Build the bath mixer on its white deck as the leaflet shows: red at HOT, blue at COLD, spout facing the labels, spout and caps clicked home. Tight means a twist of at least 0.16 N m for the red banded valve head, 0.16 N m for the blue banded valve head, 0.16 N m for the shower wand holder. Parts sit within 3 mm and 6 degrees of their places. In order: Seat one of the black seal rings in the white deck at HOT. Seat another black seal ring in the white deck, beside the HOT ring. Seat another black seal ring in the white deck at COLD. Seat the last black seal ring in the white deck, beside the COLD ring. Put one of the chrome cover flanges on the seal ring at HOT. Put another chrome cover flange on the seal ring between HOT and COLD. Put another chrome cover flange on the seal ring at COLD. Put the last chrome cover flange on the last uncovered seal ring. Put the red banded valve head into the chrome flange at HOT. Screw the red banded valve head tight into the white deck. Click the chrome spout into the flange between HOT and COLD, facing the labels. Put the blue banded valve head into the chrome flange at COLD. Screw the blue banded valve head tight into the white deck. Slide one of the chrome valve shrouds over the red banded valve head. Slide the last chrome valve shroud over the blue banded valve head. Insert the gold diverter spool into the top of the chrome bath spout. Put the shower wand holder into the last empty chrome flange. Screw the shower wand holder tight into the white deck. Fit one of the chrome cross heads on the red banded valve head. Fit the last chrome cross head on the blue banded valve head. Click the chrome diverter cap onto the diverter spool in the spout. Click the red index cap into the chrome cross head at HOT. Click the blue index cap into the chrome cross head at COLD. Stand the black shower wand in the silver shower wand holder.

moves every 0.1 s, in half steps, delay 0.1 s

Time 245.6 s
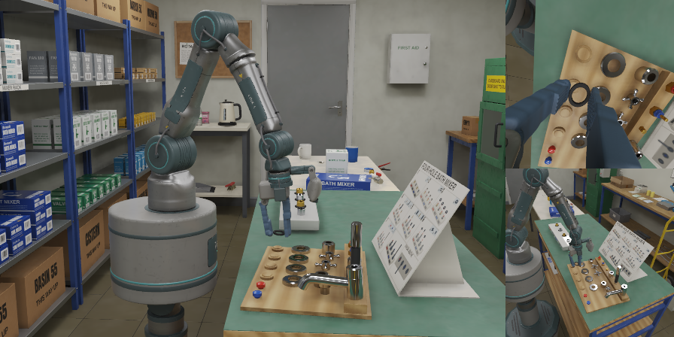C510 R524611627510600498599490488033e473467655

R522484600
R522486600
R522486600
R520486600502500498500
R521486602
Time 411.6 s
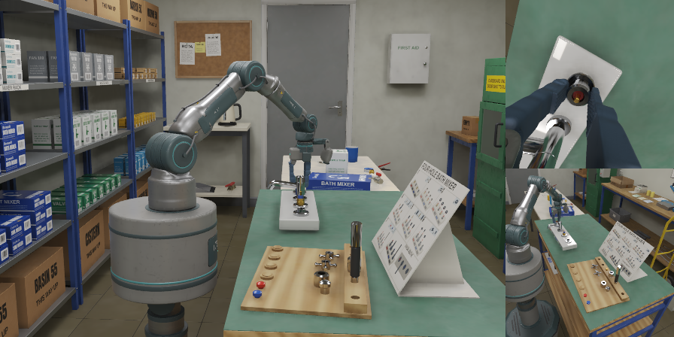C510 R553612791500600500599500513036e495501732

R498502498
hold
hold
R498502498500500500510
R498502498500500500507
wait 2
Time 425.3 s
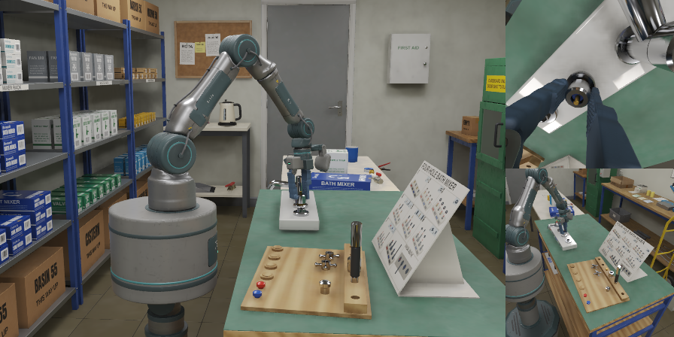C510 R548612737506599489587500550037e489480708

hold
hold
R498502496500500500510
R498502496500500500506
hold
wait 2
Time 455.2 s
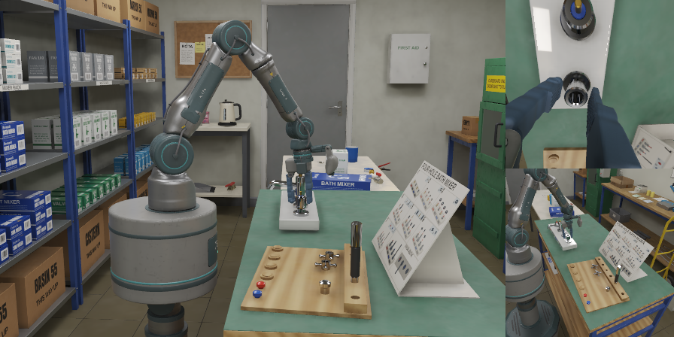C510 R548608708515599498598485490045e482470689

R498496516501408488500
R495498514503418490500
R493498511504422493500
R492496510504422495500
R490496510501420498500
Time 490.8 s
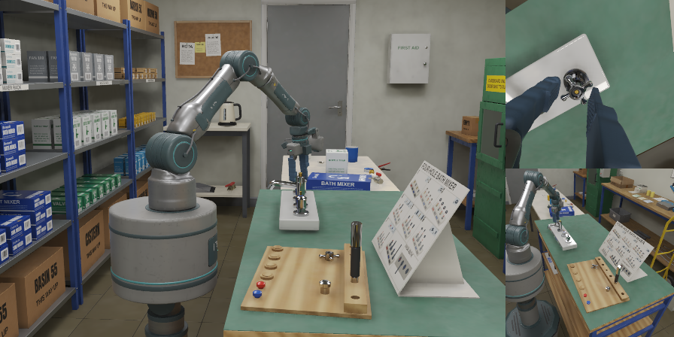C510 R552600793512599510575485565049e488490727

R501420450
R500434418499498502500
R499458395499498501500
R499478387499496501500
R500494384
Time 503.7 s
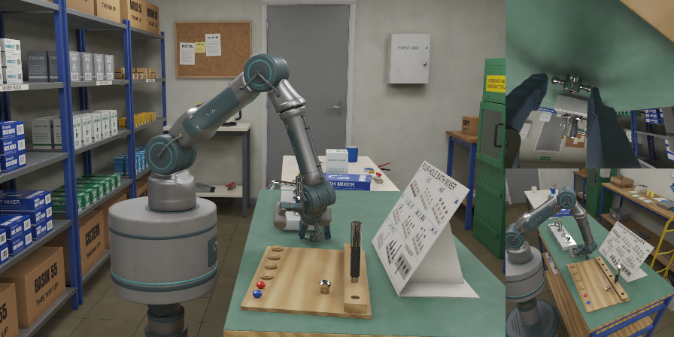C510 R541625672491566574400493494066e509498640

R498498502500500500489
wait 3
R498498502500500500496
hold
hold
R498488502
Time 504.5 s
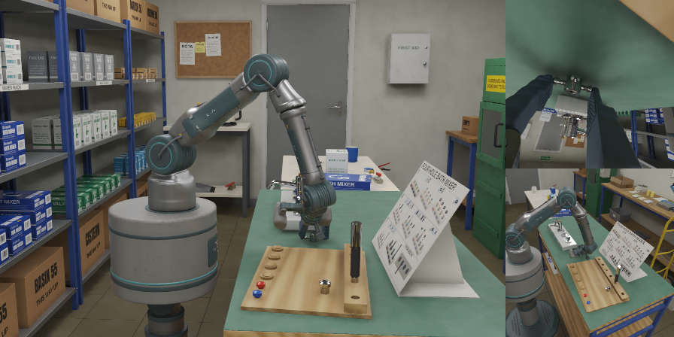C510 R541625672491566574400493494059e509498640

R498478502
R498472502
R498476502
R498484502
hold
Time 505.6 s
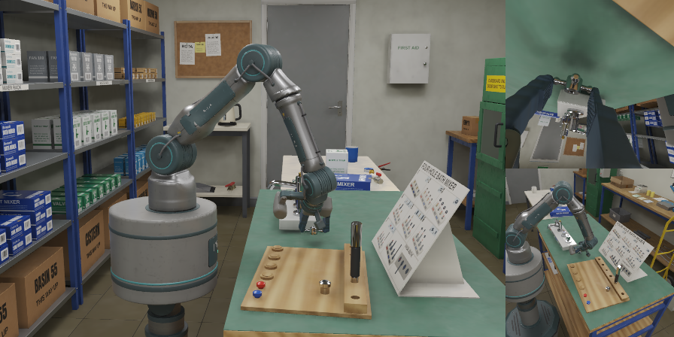C510 R540618668491576564400492495059e500486646

R493486448450500501500
R493492446448498501500
R491494446448498501500
R491496444448500501500
R491498444448500501500
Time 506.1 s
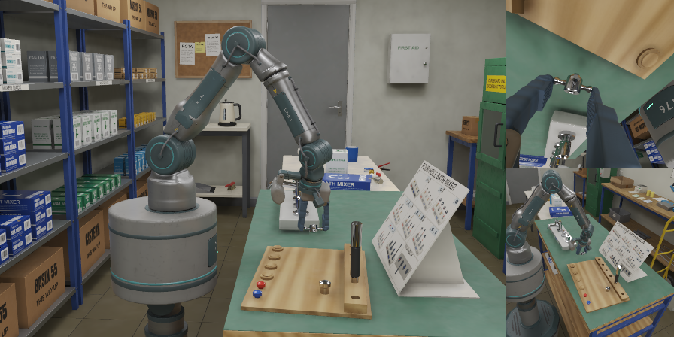C510 R538616654490596526401490499059e491476655

R493500444448500501500
R493500444448498501500
R493502444448498501500
R491502444448500501500
R489504444448500501500
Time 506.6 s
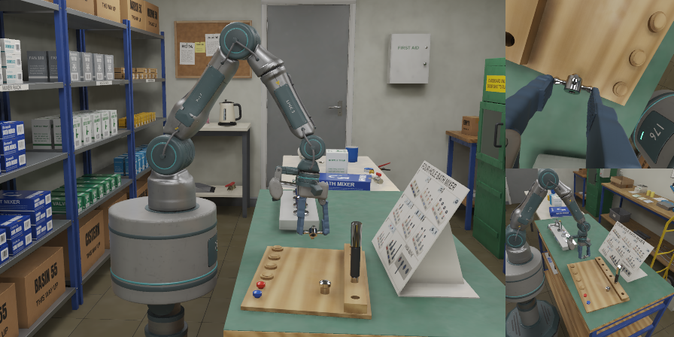C510 R536616639489598481401489504059e492475662

R491502442448498501500
R491502440448498501500
R491502440448500501500
R491502440448500501500
R491500440448500501500
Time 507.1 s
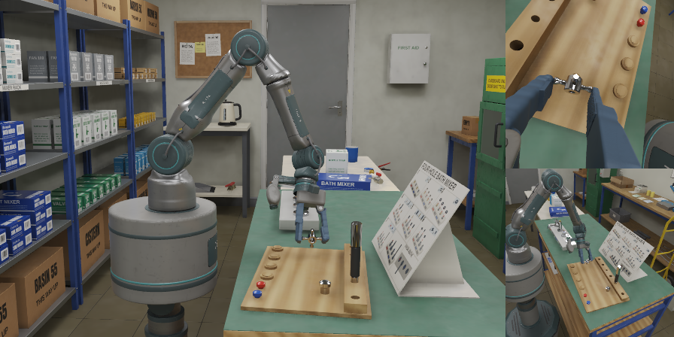C510 R535617623488580441401491508059e502482666

R489500440448498501500
R491506444452498501500
R493512452458498501500
R494518468472500500500
R494518486486500500500
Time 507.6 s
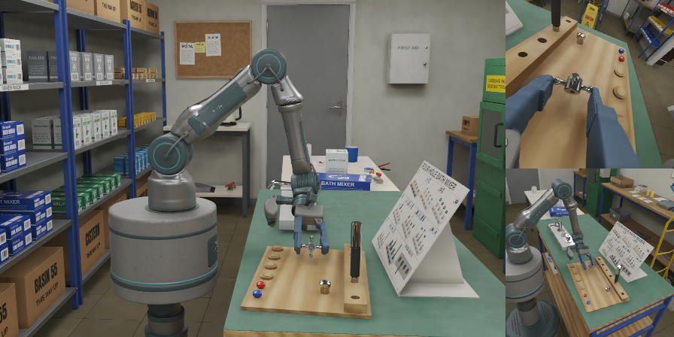C510 R533619609488550414401494510058e516497666

R496510496494500500500
hold
hold
R498498500
hold
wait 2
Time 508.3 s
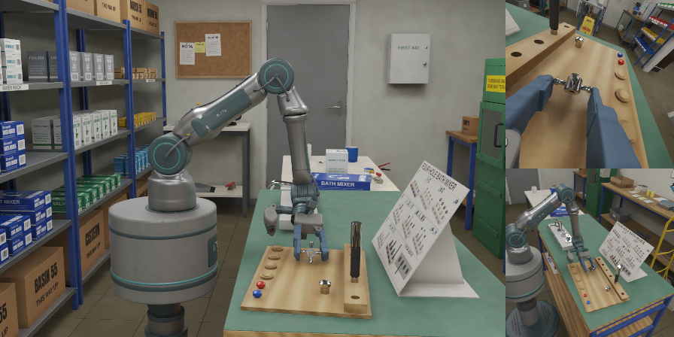C510 R533622608488547412401495511058e518500666

R498498500
hold
hold
R498500500
R498502500
R498504500
R498502500500500500516
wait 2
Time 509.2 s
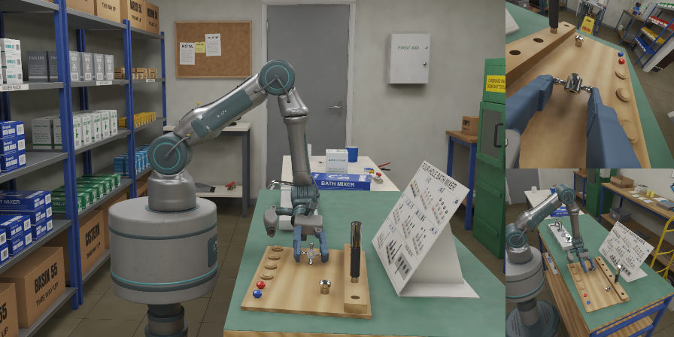C510 R533623608488547412401495511058e519501666

hold
hold
hold
hold
hold
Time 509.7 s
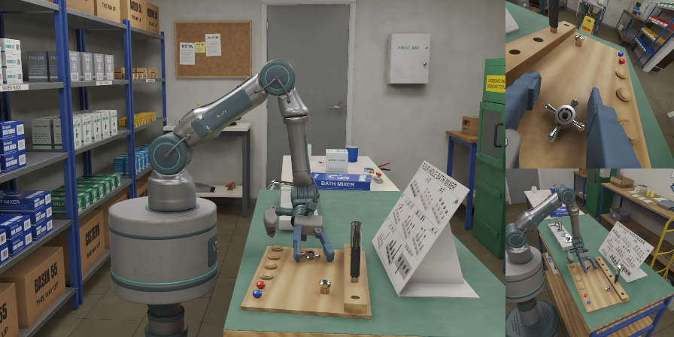C510 R533623608488547412401495511074e519501666

R496482500
R494466500
R496450502502498498500
R498444502506496500500
R506458506524490500500
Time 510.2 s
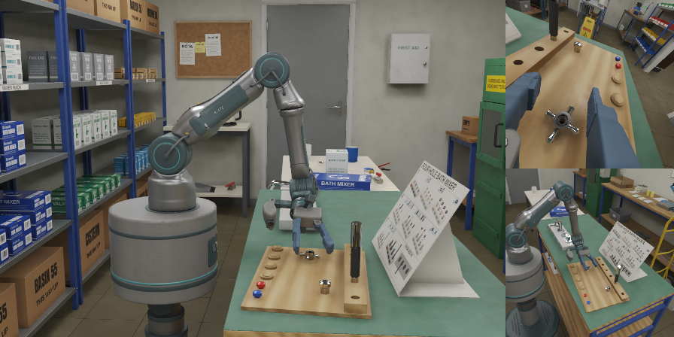C510 R532614608490549413401495509074e512492666

R510480510542484500478
R512490512550482501500
R509492513550480503500
R511492515550480505500
R510492515552480507500
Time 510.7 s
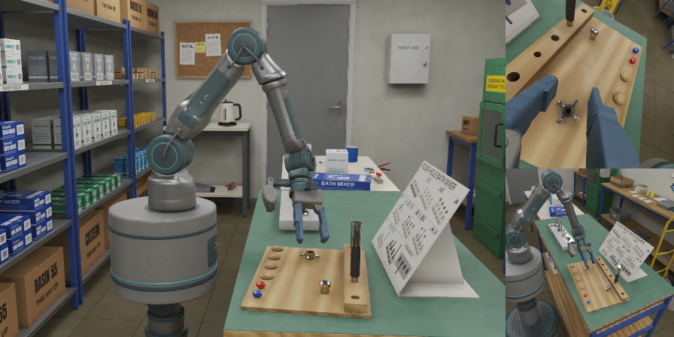C510 R535611611499579439401492490052e493476660

R512492514549480508500
R510492512547480509500
R509492512545482511500
R507492514544482512500
R506492514542482513500
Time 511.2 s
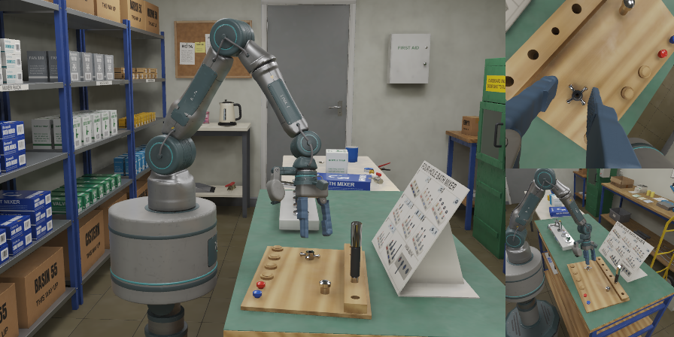C510 R538610614498597477405491470052e485473652

R504492514540484513500
R502494511528488511500
hold
R498498506504498502500
R496498505
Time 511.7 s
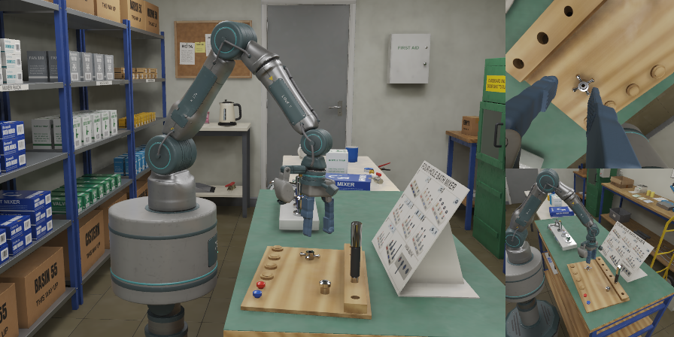C510 R539609616492600497409491460052e486475648

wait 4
R498496504
hold
hold
hold
R489516500
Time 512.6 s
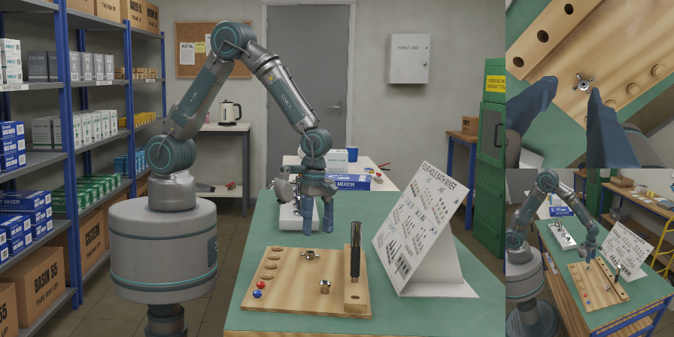C510 R539609617492600497409491460052e486475648

R480536500501502498500
R477550498
R478552499
R485548500
R493538501
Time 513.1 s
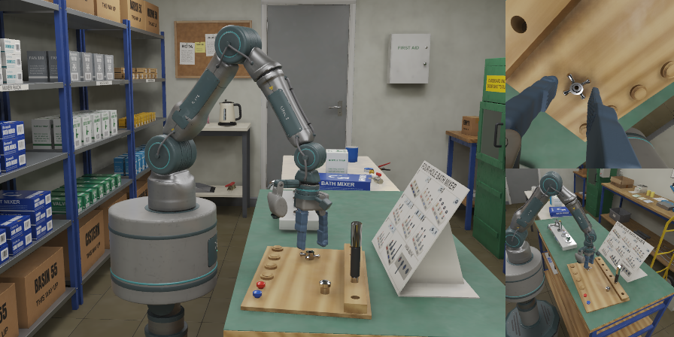C510 R534621616493600497408492461052e491480644

R497528501
R499522502
R501514503
R505504504
hold
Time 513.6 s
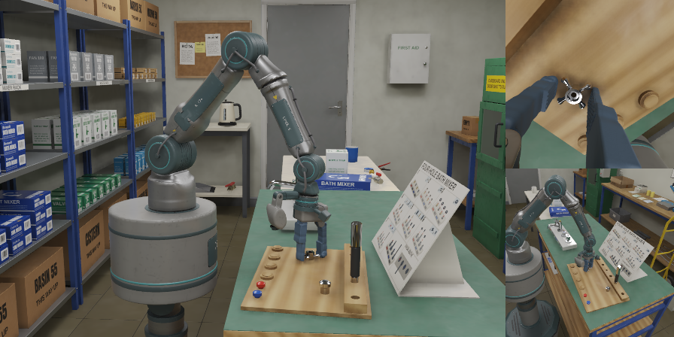C510 R535627616493600497408492461052e494483642

hold
hold
R499498502500500500460
R499498502500500500460
R499498502500500500460
R497498501498500499460
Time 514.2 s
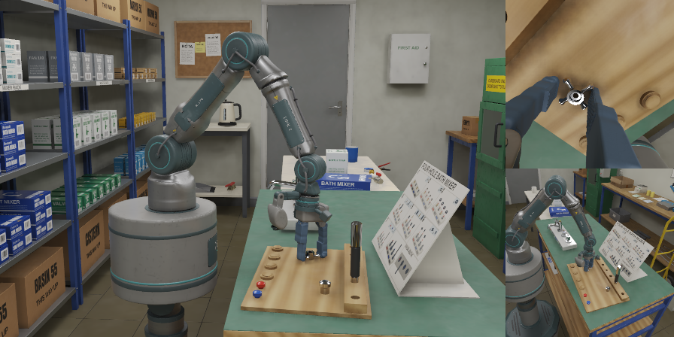C510 R535627616493600497408492461041e495483642

R497498501498500499490
R498496504500500500490
R499496502500500500490
R499496502500500500490
hold
hold
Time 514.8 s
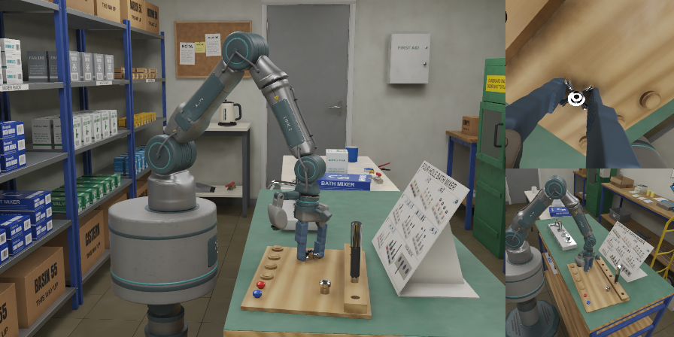C510 R535627616492600497408492461039e495483642

hold
R497498501
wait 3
R501472509
R500446520
R503430549500498500500
R504430578499494502500
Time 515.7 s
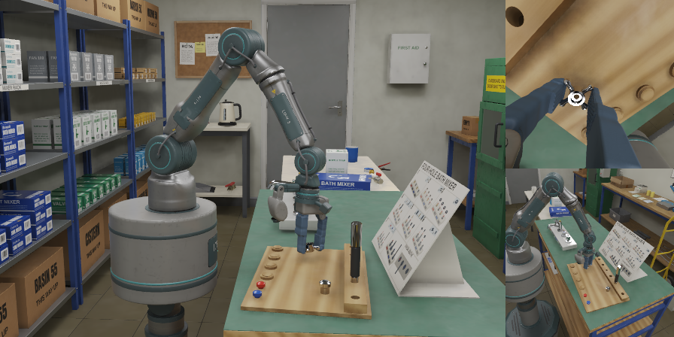C510 R535618621493600497409492460039e490477647

R506436596498492504500
R508444604501492503500
R509450608501492503500
R507452608501492503500
R507458611501492503500
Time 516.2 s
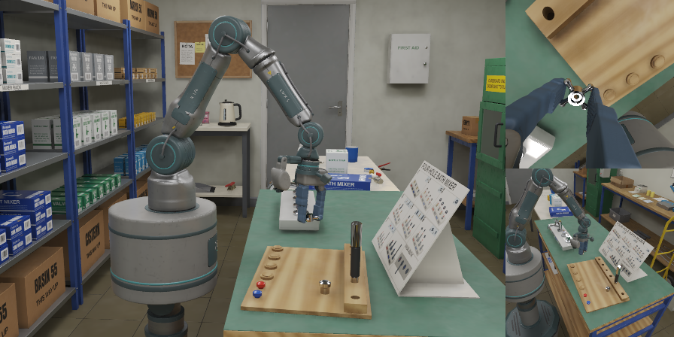C510 R538604647491599494412489454039e482469664

R507462612501492503500
R509470614501492503500
R509476615502492501500
R509484616502492501500
R507488616501492503500
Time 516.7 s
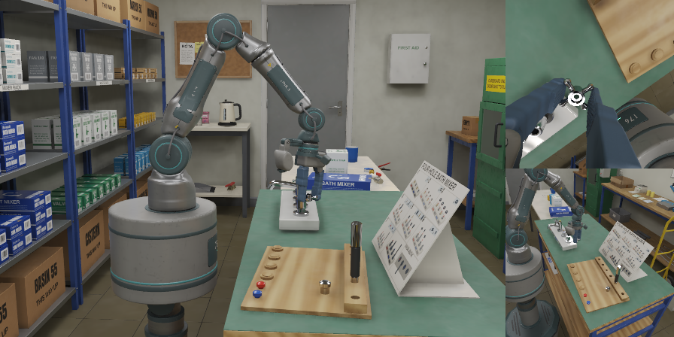C510 R540597676490599492416487448039e479467676

R510494617502492504500
R510498618502490504500
R509500616501490503500
R507500617502492501500
R507498616502492501500
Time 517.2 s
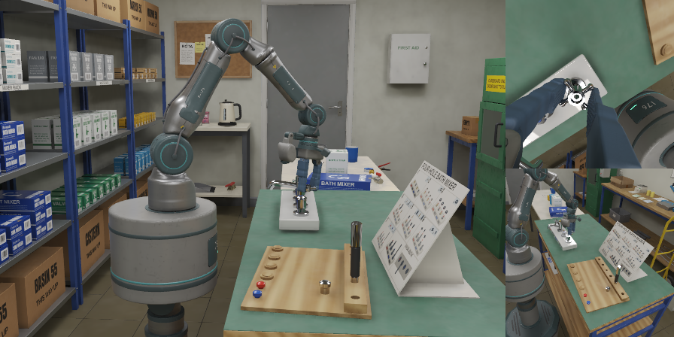C510 R542597706488599490421484441039e483471690

R508498613502492501500
R508500612500492503500
R508500603500492503500
R505500579502494501500
R502498551503496500500
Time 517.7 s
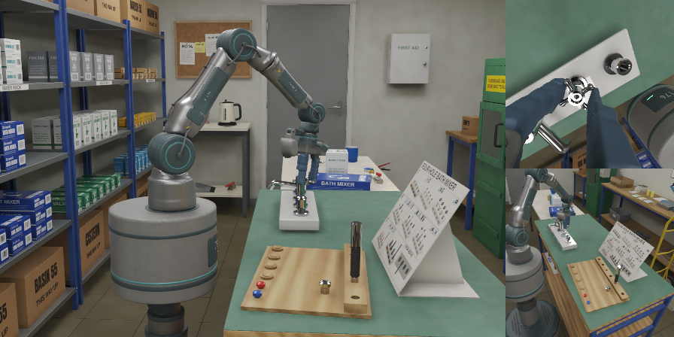C510 R545597733487598488425482436039e487477703

R499498523
hold
R500498500500500500500
hold
R498496499
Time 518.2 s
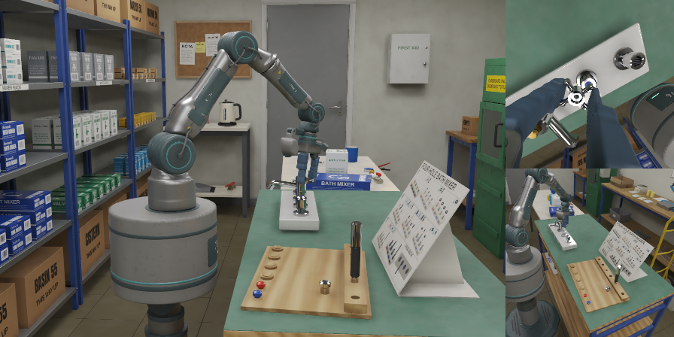C510 R545597737487598489426482435039e488478704

hold
hold
R498498496
R498496493
hold
hold
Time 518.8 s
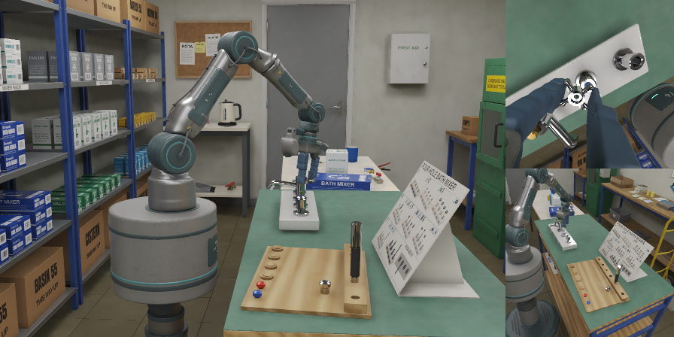C510 R545597736487598489426483435039e488477704

hold
R484508488
R470518477
R471524475
R479526482
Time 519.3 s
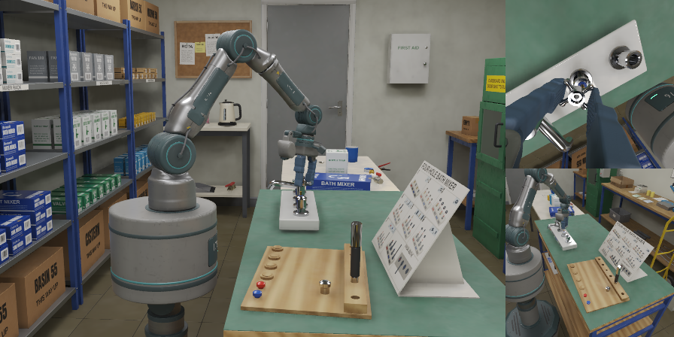C510 R541600733487599489426483435039e486476703

R489522491
R495516496
R498514499
R497516497
R498514499
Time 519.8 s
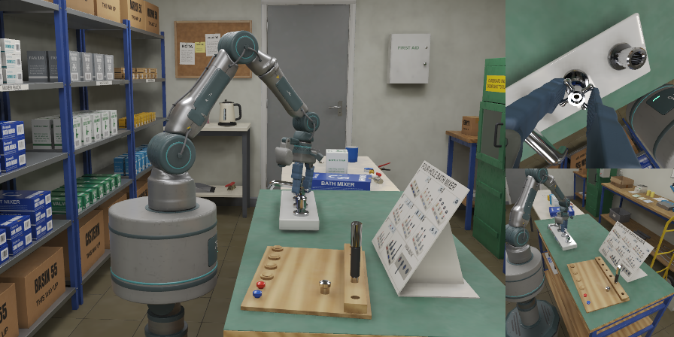C510 R540606732487598488426482435039e488478704

R498510499
hold
R497500497
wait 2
R497500497500500500510
hold
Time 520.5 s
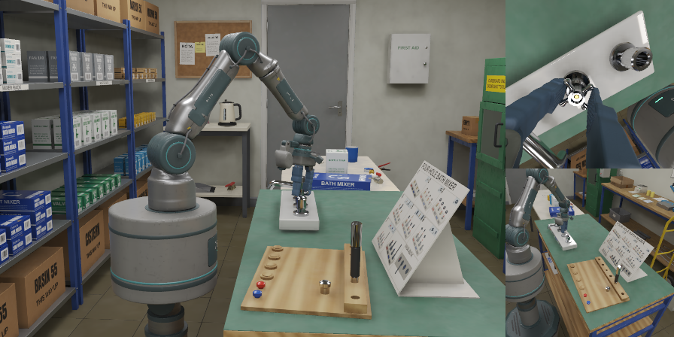C510 R540607732487599489426483435039e489478704

hold
hold
hold
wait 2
R497478497
R497456497
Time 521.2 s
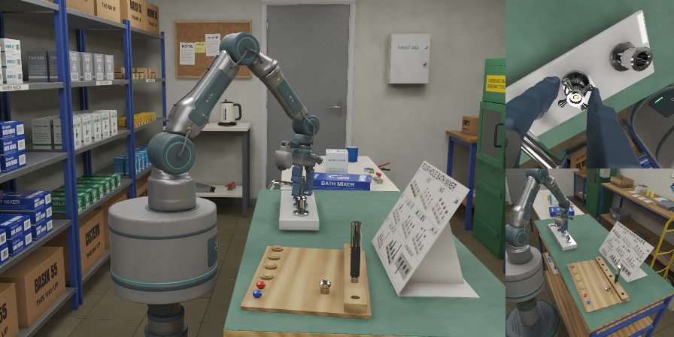C510 R540607732487598489426483435049e488478704

R497428497
R498410493500500500487
R498406472500502500500
R499416443501504498500
R498446411501508498500
